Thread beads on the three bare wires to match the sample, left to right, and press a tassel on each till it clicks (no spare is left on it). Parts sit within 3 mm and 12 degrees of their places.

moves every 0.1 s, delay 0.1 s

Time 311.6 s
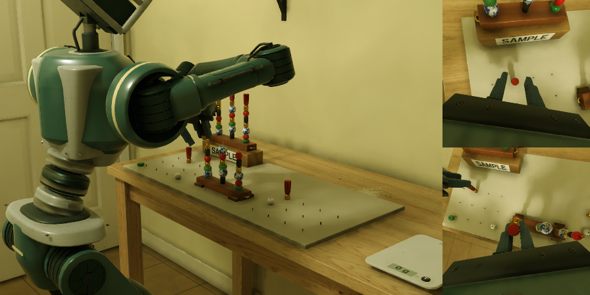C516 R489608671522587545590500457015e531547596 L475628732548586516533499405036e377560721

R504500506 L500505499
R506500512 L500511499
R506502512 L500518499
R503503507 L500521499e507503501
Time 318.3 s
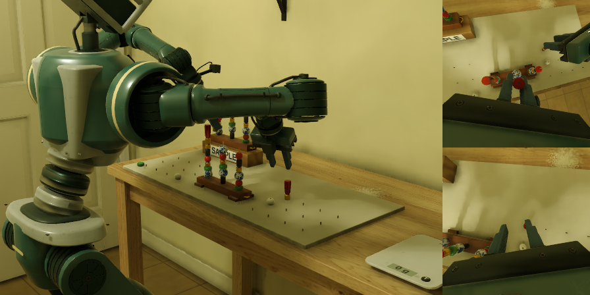C516 R543623645525587543586500450036e543558550 L498600661548587513525500403016e425535711

R510514496 L500512499
R505509498 L500506500
hold
hold
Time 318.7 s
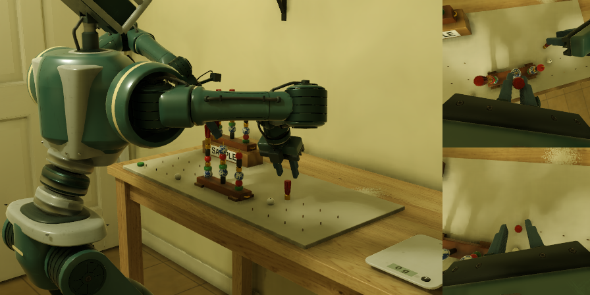C516 R547629643525587543586500449036e543561548 L498605660548587512525500403016e427538711

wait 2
R501505499 L507500502
R501511499 L514501503
R501518499 L514503503
R500521500e501506505 L508504501
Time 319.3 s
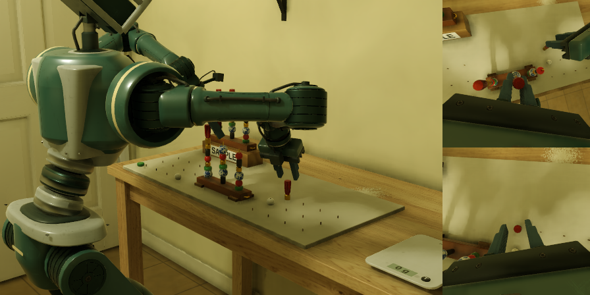C516 R547630643525587543586500449036e543562548 L501605661548587512525500403016e429539711

R499523500 L503504501e502501499
R500522500 L501503500
R500519500 L500504500
R500516499 L499507500
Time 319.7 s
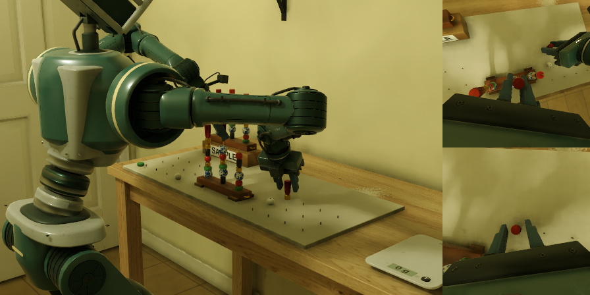C516 R547639643525587543586500449036e543565550 L503606662549587512525500403016e430539710

R500508500 L500505500
hold
hold
hold
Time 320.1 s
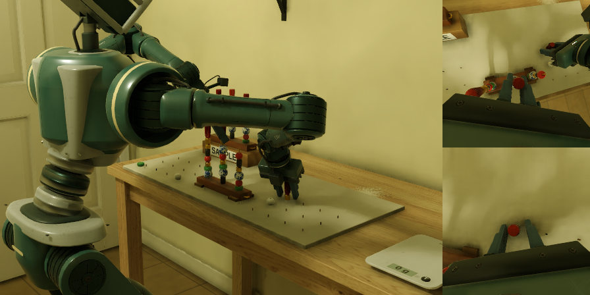C516 R547644643525587543586500449036e543567550 L503608662548587512525500403016e431540710

L500502500
L500505500
L500506500
L500508500
L500509500
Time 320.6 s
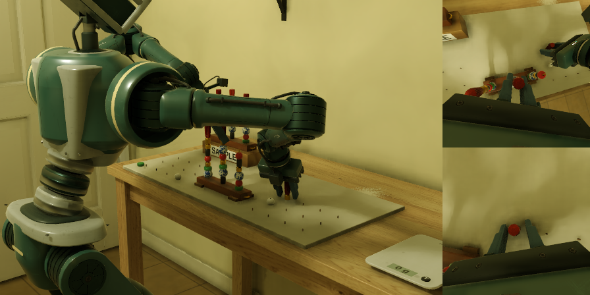C516 R547643643526587543586500449036e543567550 L503608661549586513525500403016e431541710

L499510500
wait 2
L500506500
L500503500
L500501500
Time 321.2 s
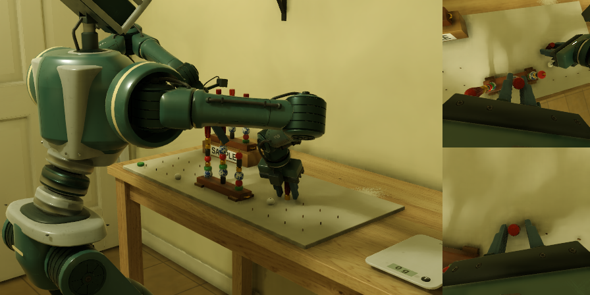C516 R547644643525587543586500449036e543567550 L503609661549586512525500403016e431541710

L500499500
hold
hold
R500500500500500500464 L500499500500501500521
hold
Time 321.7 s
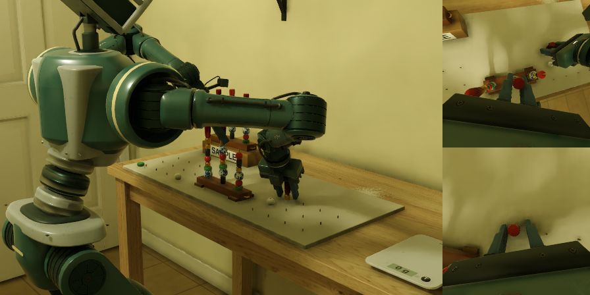C516 R547644643525587543586500449036e543567550 L503609661548587512525500403016e431541710

hold
hold
hold
hold
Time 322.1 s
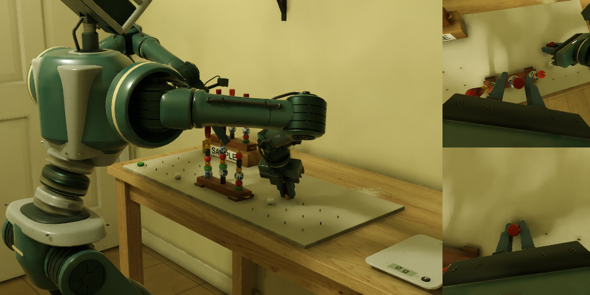C516 R547643643525587543586500449015e543567550 L503608661548587512524500403037e431541710

R500499500 L499499500
R500494500 L496492500
R499488500 L492483500
R497481500 L486474503e482482503
R493476500500499500500 L481469507e475482505
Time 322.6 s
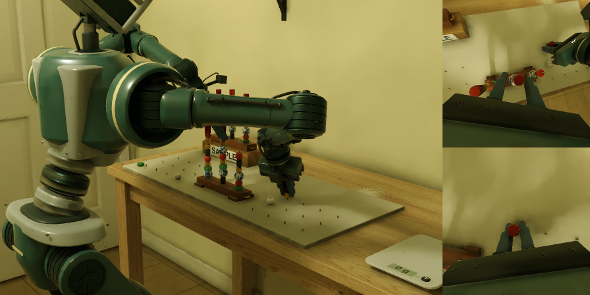C516 R547641643525587543586500449015e543566550 L501605661548587512524500403037e429539711

R487473501 L476468515e465486509
R482473501500498500500 L472472523500499500500e456492512
R478473501 L470480534e448500514
R475473501499498500500 L469488541
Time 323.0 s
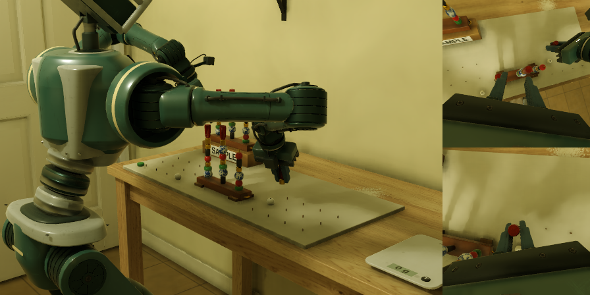C516 R542631643525586544587500450015e543562549 L492592667549587512525500403037e415533714

R473473501499498500500 L469496548
R472474501500498500500 L469501550501500501500
R472474501500498500500 L469503551
R472475501500498500500 L470504551
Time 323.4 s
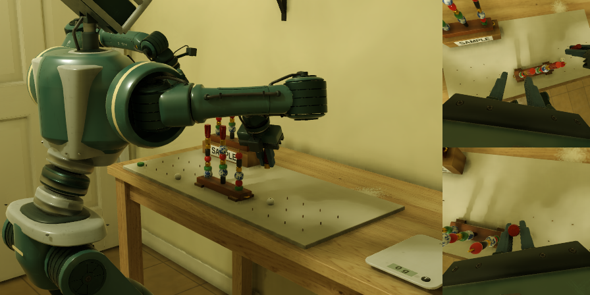C516 R531619643524587544588500453015e543557550 L479590685549586512524499403037e390540720

R473476501500498500500 L471505551e449521493
R475478501 L472506549
R477480500500499500500 L473510544
R478484501500498500500e498486511 L475518540
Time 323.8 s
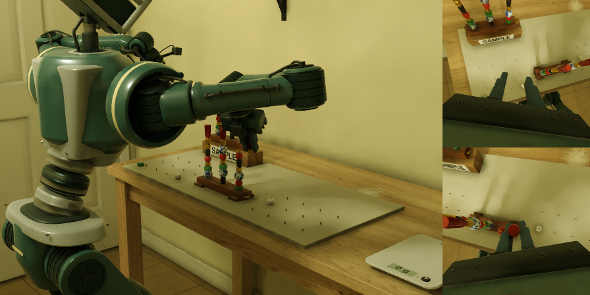C516 R520609643523586545589500455015e543552553 L467591706549586512524499403037e368550718

R481491501 L481525531
R486498501 L487529522
R492504500 L493528512
R497507500 L497522506
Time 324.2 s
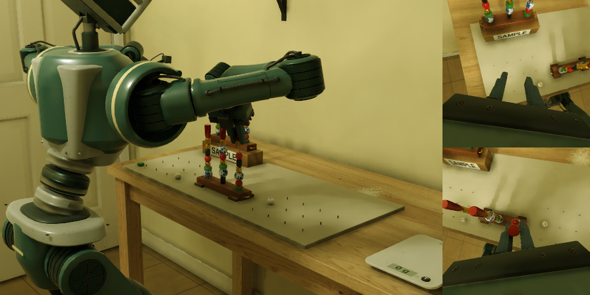C516 R512605644522586545590500456015e542548558 L459601719549586512524499403037e357557714

L499512502
hold
hold
hold
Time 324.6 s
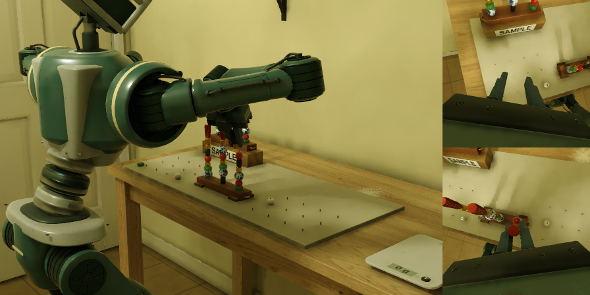C516 R511607644522586545590500457015e542549559 L458607721549586512524500403037e356559714

R504501507
R507501512
R506501512
R503502507
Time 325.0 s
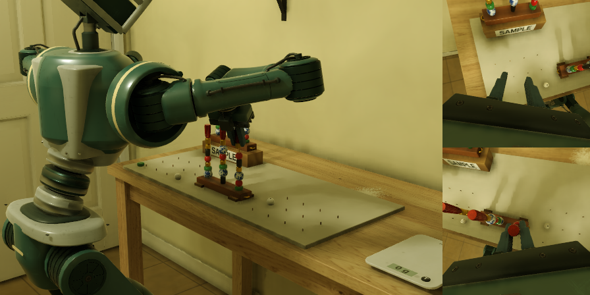C516 R513607647522587545590500456015e542549560 L458607721549586512525500403037e356559714

R501503503
R501504501
R500505500
R500506499
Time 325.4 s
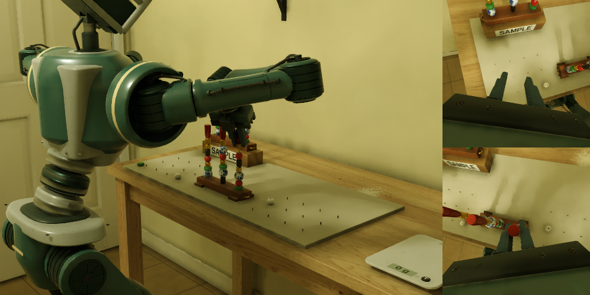C516 R514608648522586545590500457015e542550561 L458606721549586512524500403037e356559714

hold
R500502500
hold
hold
R500502500
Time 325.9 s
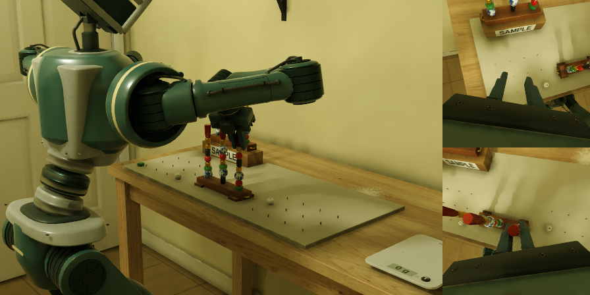C516 R513610648522586545590500457015e542551562 L458606721549586512524500403037e356559714

R500505500
R500506500
R500507500
R500509500
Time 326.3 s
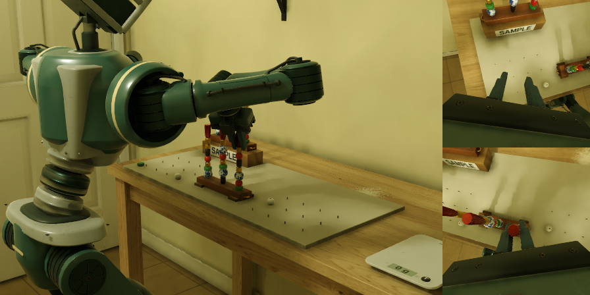C516 R513610648522586546590500457015e543552562 L458606721549586512524500403037e356559714

R500510500
hold
hold
R501505500
R500502500
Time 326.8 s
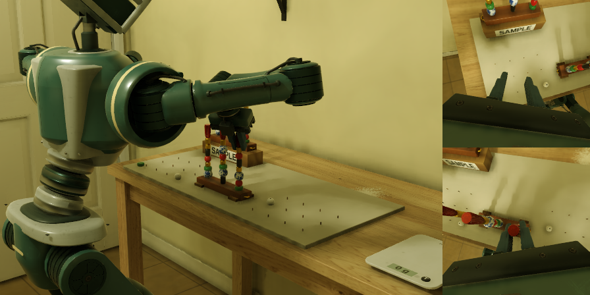C516 R513610648522586546590500457015e543552561 L458606721549586512524500403037e356559714

R500500500
R500498500 L500500500
hold
hold
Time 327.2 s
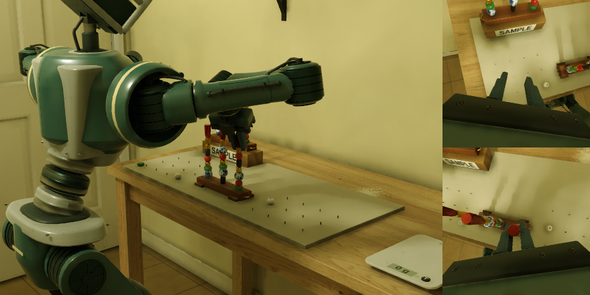C516 R513610648522587545590500457015e543552561 L458607721549586512525500403037e356559714

R501498500
hold
R500498500500500500500
R500499500
R500499500500500500521
hold
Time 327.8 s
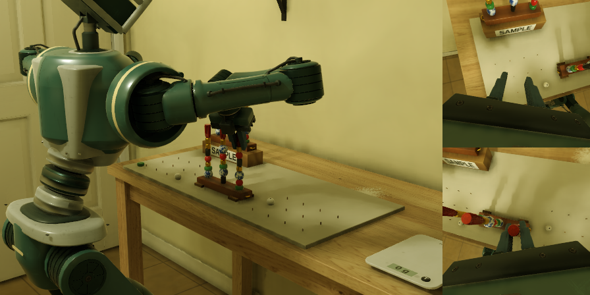C516 R514610648522587545590500457018e543551562 L458607721549586512524500403037e356559714

hold
hold
R500499499
R498492496
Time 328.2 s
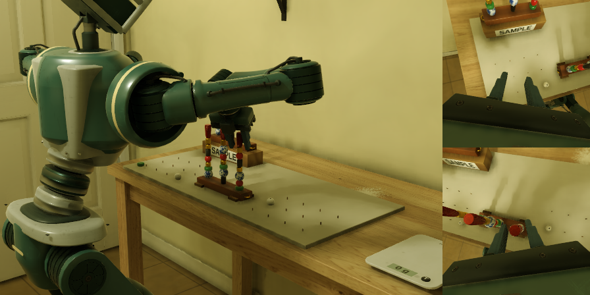C516 R514610648522587545590500457036e543551562 L458607721549586512525500403037e356559714

R497482492e498487492
R498473486
R501468480
R510471472
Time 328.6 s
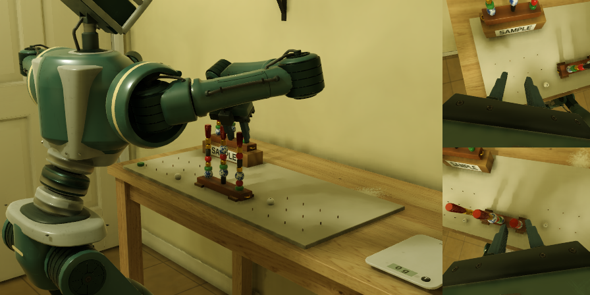C516 R513601644522587545590500457036e542547558 L458607721549586512524500403037e356559714

R521478467
R531491464
R538502464
R541510465e485517447
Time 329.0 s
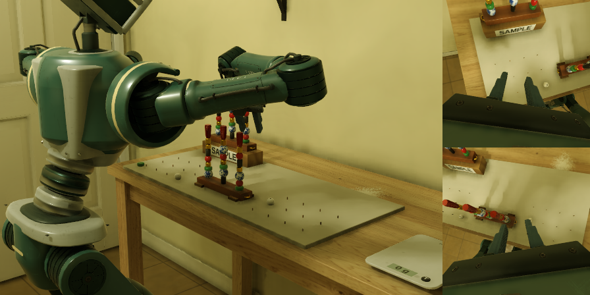C516 R522594630522587545590500457036e540547539 L458607721549586512524500403037e356559714

R542512467
R541512468
R539513469
R536514471
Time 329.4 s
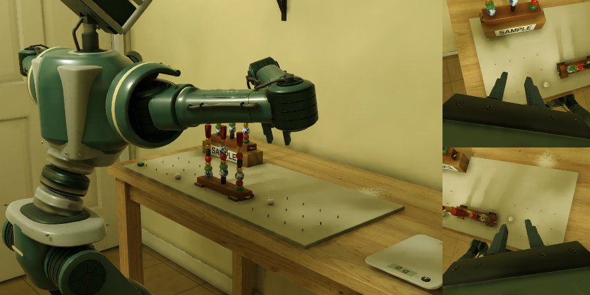C516 R539599616522587545590500457036e533555519 L458607721549586512524500403037e356559714

R531515476
R523515482
R514514488
R507509494
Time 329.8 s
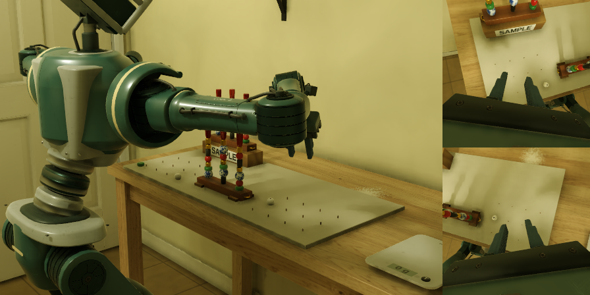C516 R551606606522587545590500457036e526560508 L458607721549586512524500403037e356559714

hold
hold
hold
hold
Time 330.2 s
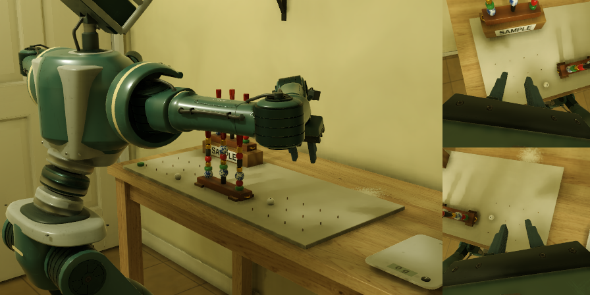C516 R552607606522587545590500457036e526560508 L458607721549586512525500403037e356559714

hold
hold
hold
hold
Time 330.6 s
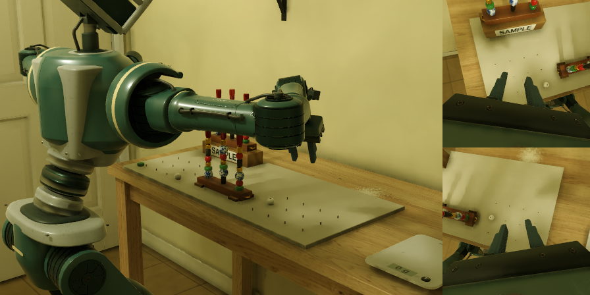C516 R552607606522587545590500457036e526560508 L458607721549586512524500403037e356559714

hold
